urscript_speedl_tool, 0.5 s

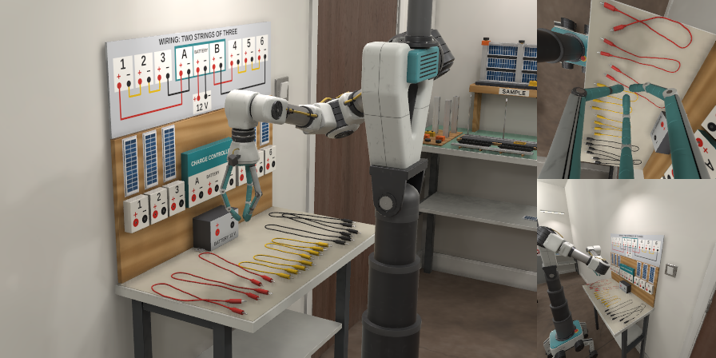R -63 648 1930, 0 100 0, -69 0 73, 13, tips 0 -13 199, 11 6 200, -11 6 200. Base. Camera 1631, 0 27 96, 100 0 0

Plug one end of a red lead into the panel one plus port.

speedl(in_tool([-0.033, -0.032, 0.084, 0.00, -0.01, 1.15]), a=5)
rq_move(237)
set_thumb([0.000, 0.000, 0.000])
set_index([0.000, 0.000, 0.000])
set_middle([0.000, 0.000, 0.000])
set_base([0.000, 0.000, 0.000])
